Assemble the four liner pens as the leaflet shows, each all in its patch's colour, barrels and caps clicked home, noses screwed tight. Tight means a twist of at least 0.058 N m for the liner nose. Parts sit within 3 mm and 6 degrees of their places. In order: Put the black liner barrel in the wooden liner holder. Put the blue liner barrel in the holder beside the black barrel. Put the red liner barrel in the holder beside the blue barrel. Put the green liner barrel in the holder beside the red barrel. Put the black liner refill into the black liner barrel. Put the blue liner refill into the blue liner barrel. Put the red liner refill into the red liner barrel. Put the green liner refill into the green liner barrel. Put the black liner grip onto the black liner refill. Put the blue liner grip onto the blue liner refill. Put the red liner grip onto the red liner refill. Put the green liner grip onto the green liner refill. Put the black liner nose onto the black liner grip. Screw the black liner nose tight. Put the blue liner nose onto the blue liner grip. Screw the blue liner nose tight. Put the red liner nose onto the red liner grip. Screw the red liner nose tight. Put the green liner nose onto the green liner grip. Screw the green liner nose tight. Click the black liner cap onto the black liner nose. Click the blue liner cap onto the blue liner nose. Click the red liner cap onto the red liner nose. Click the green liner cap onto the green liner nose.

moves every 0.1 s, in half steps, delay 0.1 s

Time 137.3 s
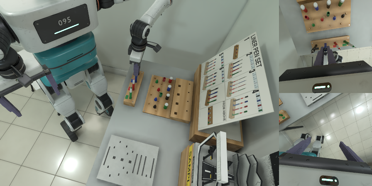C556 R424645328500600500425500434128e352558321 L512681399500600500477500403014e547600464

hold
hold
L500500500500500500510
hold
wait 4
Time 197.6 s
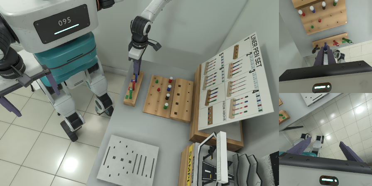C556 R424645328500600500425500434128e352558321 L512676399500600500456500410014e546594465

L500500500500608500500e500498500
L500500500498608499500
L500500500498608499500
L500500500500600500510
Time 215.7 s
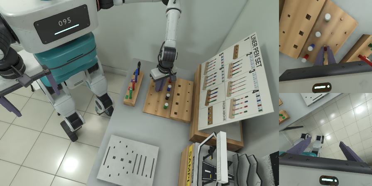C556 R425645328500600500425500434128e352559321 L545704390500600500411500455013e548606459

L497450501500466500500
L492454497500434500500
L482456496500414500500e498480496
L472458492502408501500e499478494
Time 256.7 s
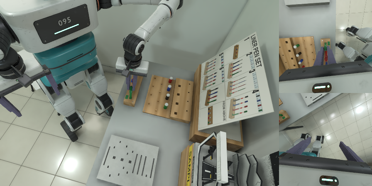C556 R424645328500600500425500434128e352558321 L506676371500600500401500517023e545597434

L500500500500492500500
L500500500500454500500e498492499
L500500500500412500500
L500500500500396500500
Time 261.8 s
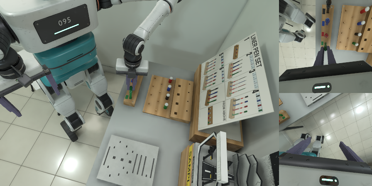C556 R424645328500600500425500434128e352558321 L506677371500600500599500488014e544590433

L501500498500608500500
L500500500500608500500
L500500500500608500500e501506498
L500500500500608500500
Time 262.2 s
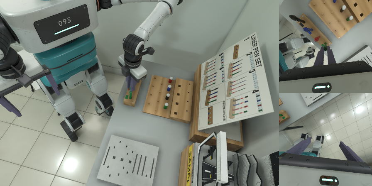C556 R424645328500600500425500434128e352559321 L506677371500600500558500418013e544592434

L500500500500608500500
L500500500500608500500
L500500500500608500500e502506501
L500500500500608500500
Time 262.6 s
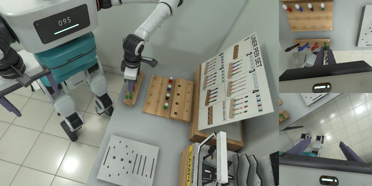C556 R424645328500600500425500434128e352558321 L506677371500600500478500402013e545594434

L500500500500608500500e502502504
L500500500500608500500
L500500500500608500500
L500500500500608500500e502506501
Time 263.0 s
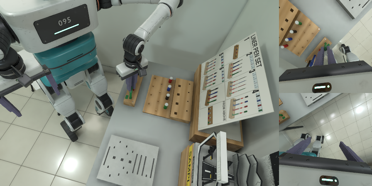C556 R424645328500600500425500434128e352558321 L506677371500600500413500451013e545595434

L500500500500600500510
L500500500500562500507
L500500500500522500500
hold
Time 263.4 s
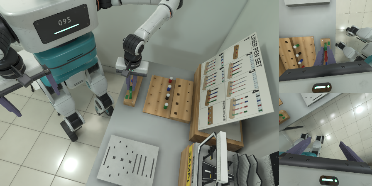C556 R425645328500600500425500434128e352558321 L506677371500600500401500517013e545597434

hold
hold
L500500500500492500500
L500500500500456500500
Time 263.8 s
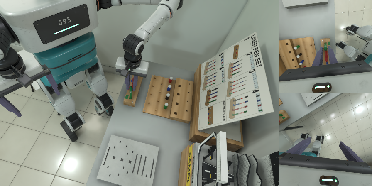C556 R424645328500600500425500434128e352558321 L506677371500600500402500517020e545597434

L500500500500418500500e499490502
L500500500500402500500
L500500500500400500500
L501500498500400500500
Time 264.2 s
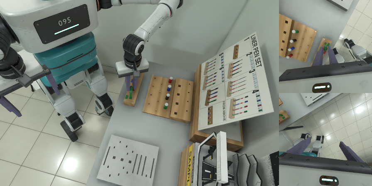C556 R424645328500600500425500434128e352558321 L506677371500600500409500458020e545596434

L500500500500400500500e498490499
L500500500500400500500
L500500500500400500500
L500500500500400500500e499490502
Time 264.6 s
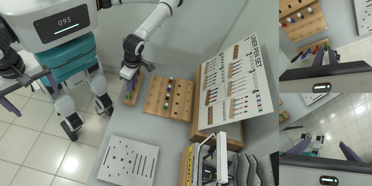C556 R424645328500600500425500434128e352558321 L506677371500600500465500406020e545594434

L500500500500400500500
L500500500500400500500
L500500500500400500500
L500500500500400500500e497488501
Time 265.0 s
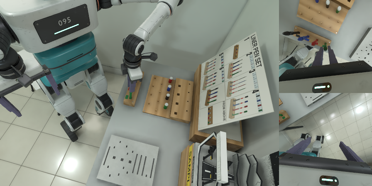C556 R424645328500600500425500434128e352558321 L506677371500600500540500408020e544593434

L500500500500398500500
L500498500498398499500
L500500500500400500500
L500500500500400500500e498490499
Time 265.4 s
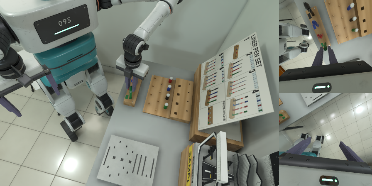C556 R424645328500600500425500434128e352559321 L506677371500600500593500463020e544591434

L500500500500400500500
L500500500500400500500
L500500500500400500500e496488500
L500500500500400500500
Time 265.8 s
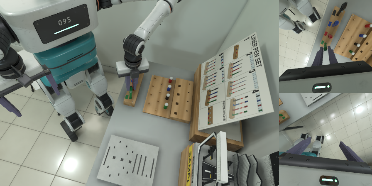C556 R424645328500600500425500434128e352558321 L506677371500600500592500539020e543589433

L500500500500400500500
L500500500500400500500
L498500499500400500500e495484497
L498500499500400500500
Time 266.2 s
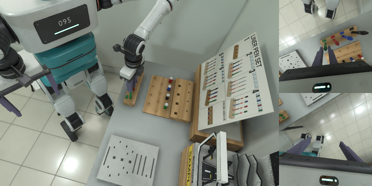C556 R425645328500600500425500434128e352558321 L506677371499600500539500592020e543587433

L500500500501406498500
L502500501501442498500
hold
L500500500500498500500
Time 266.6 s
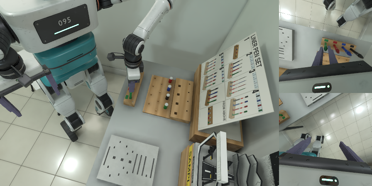C556 R424645328500600500425500434128e352558321 L506677371500600500485500599020e542585433

L499500502500500500479
hold
L500500500
hold
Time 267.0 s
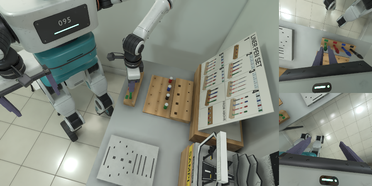C556 R424645328500600500425500434128e352558321 L506677371500600500485500599014e542585433

hold
hold
L500500500500544500500
L500500500500586500500e503508502
L500500500500598500500
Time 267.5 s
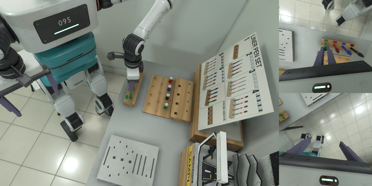C556 R424645328500600500425500434128e352558321 L506677371500600500499500600013e542585433

L500500500500598500500
L500500500500598500500e503508502
L500500500500600500500
L500500500500600500500
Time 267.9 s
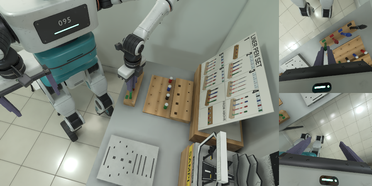C556 R425645328500600500425500434128e352558321 L506677371500600500568500574013e543587433

L500500500500600500500
L500500500500600500500e502506501
L500500500500598500500
L500500500500598500500
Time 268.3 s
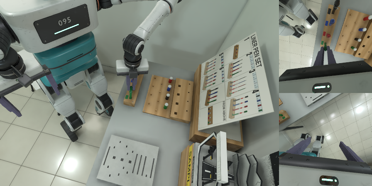C556 R425645328500600500425500434128e352558321 L506677371500600500600500505013e543590434

L500500500500600500500
L500500500500600500500e499504497
L500500500500598500500
L500500500500598500500
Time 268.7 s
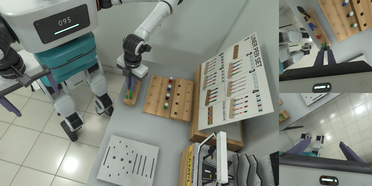C556 R425645328500600500425500434128e352558321 L506677371500600500576500435013e544592434

L500500500500600500500
L501500498500600500500e502504501
L501500498500600500500
L500500500500600500500
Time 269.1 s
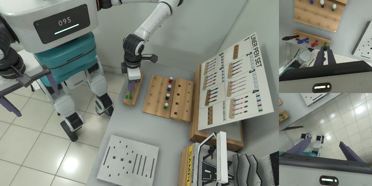C556 R425645328500600500425500434128e352558321 L506677371500600500509500400013e544593434

L500500500498598499500
L500500500498598499500e500502500
L500500500500598500500
L501500498500588500500
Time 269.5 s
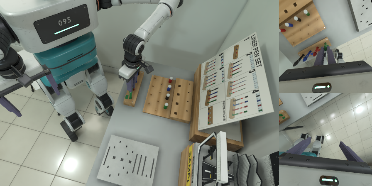C556 R425645328500600500425500434128e352558321 L506677371500600500438500422013e545595434

L501500498500576500500
L500500500498562499500
L500500500498548499500
L500500500500526500500
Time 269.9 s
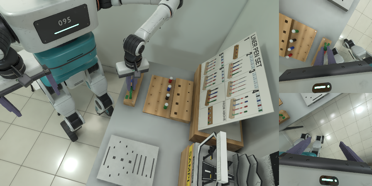C556 R425645328500600500425500434128e352558321 L506677371500600500405500470013e545597434

L500500500500508500500
hold
hold
L500500500500500500510
L500500500500500500508
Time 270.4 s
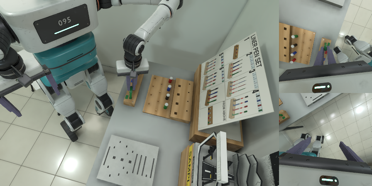C556 R424645328500600500425500434128e352558321 L506677371500600500402500481013e545597434

hold
hold
hold
hold
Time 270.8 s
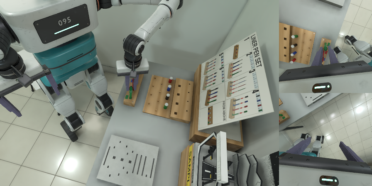C556 R424645328500600500425500434128e352558321 L506677371500600500402500481022e545597434

hold
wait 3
L500478500500480500507e496482500
L506458499500458500500e496472507
L533464492500450500500e499482513
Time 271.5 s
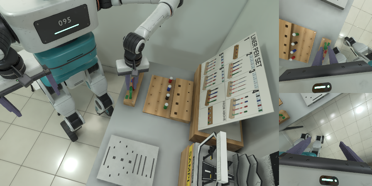C556 R425645328500600500425500434128e352558321 L506674371500600500404500471021e545595435

L566482489500450500500e502492520
L586506498500452500500e507508530
L592528508500452500500e510520537
L592540515500450500500
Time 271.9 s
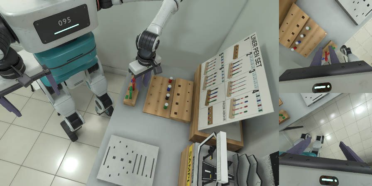C556 R425645328500600500425500434128e352558321 L521672370500600500422500437028e546594440

L591542517500450500500
L590542519501452498500
L590542519499452497500
L587546519499450497500
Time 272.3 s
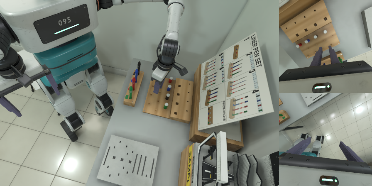C556 R424645328500600500425500434128e352558321 L541681374499600500452500412028e547599447

L581546518500454500500
L552546511500472500500
L521542504
L504526500
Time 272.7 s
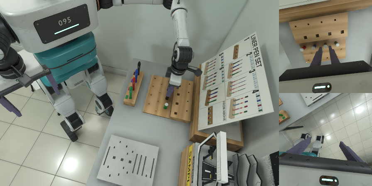C556 R425645328500600500425500434128e352558321 L556692377499600500478500403028e548604449

hold
hold
hold
L500512500e499496497
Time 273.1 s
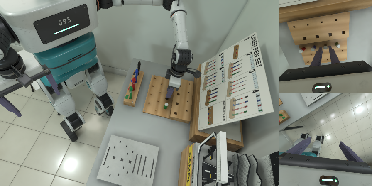C556 R424645328500600500425500434128e352558321 L556694377500600500477500403028e548606449

L500526500
L501530498
L501530498
L500528500
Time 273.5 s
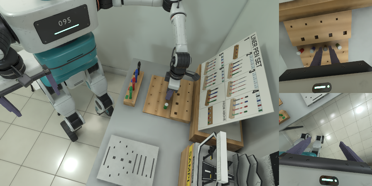C556 R424645328500600500425500434128e352559321 L556699377500600500477500403028e548607448

L500522500
L499514502
hold
hold
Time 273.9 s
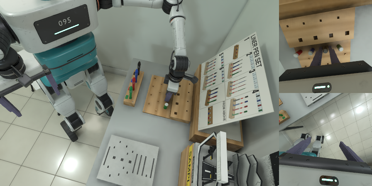C556 R425645328500600500425500434128e352559321 L556703377500600500477500403028e548609447

L501500498498500499471
hold
hold
hold
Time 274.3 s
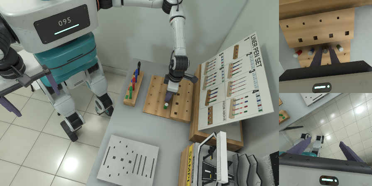C556 R424645328500600500425500434128e352559321 L556703377500600499477500403028e548609447

hold
hold
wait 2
L500476500
L498450503
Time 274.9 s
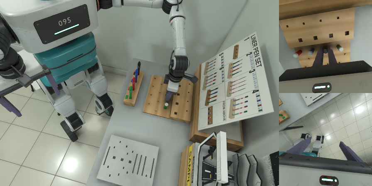C556 R425645328500600500425500434128e352559321 L556703377500600500477500403018e548609447

L486434515
L472432530
L453436548502500501500
L437444562
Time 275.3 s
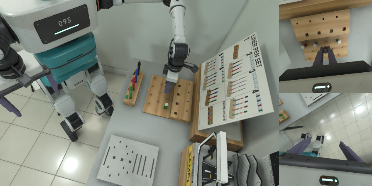C556 R424645328500600500425500434128e352559321 L552688382501600499477499403018e548604454

L431448568e489482571
L433448569e485484569
L433448569
L430450570
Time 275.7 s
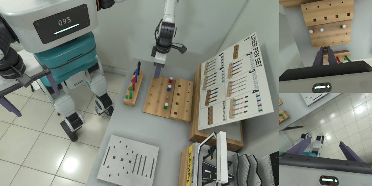C556 R424645328500600500425500434128e352558321 L537676397501600499477499403018e545600470

L426456565
L426464558
L434480541
L447496521
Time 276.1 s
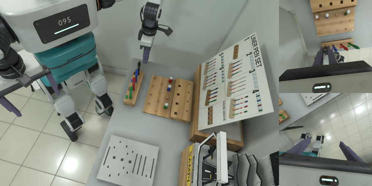C556 R424645328500600500425500434128e352558321 L521667410501600499477499403018e541601483

L469502509
hold
hold
hold
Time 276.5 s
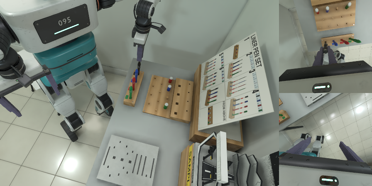C556 R424645328500600500425500434128e352558321 L516667412500600500477500403018e541601483

L500516500
L501530498
L500530500
L500524500
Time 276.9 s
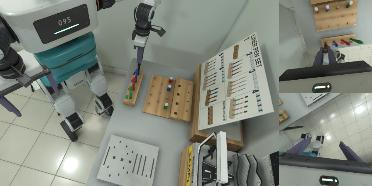C556 R424645328500600500425500434128e352558321 L516671412500600500477500403018e541602483

L500520500
L500518500
L500516500e500498500
L500516500e500496496
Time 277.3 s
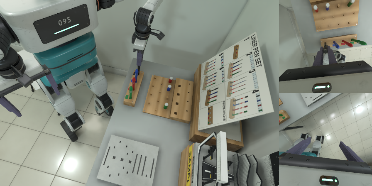C556 R424645328500600500425500434128e352558321 L516675412500600500477500403018e541603483

hold
hold
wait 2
L502508501500500500511
L502502501
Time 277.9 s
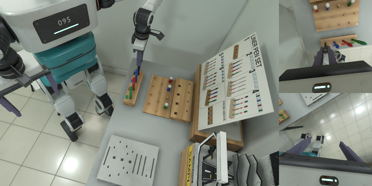C556 R424645328500600500425500434128e352558321 L516675412500600500477500403018e542602482

hold
hold
hold
hold
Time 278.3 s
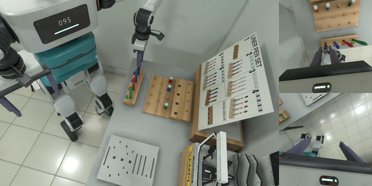C556 R425645328500600500425500434128e352558321 L516676412500600500477500403029e542602482

hold
L521498497
L545498488
L568504479
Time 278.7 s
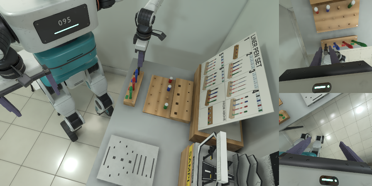C556 R424645328500600500425500434128e352558321 L519675411500600500477500403029e541602483

L583512469
L587522463
L586530457
L583534455e515494453
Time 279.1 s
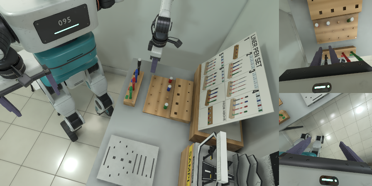C556 R424645328500600500425500434128e352558321 L537679404500600500477500403029e543603479

L581534454e515494450
L580534456e514504447
L574540461e512508451
L548542473e508512465
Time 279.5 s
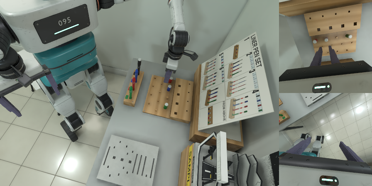C556 R425645328500600500425500434128e352558321 L555687394499600501477501403029e546603468

L519540488e503508483
L505526496e501506494
hold
hold
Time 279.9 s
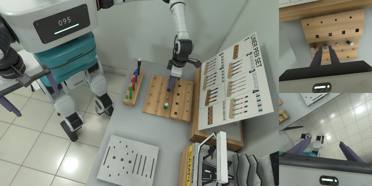C556 R425645328500600500425500434128e352558321 L559694392500600500477500403029e547605463

hold
L500512500
L502526501
L502532501
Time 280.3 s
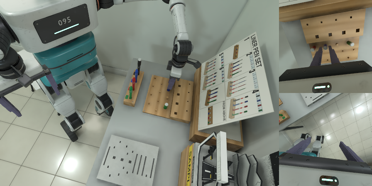C556 R424645328500600500425500434128e352558321 L559696392500600500477500403029e547605462

L500530500
L498526499
L500524500
hold
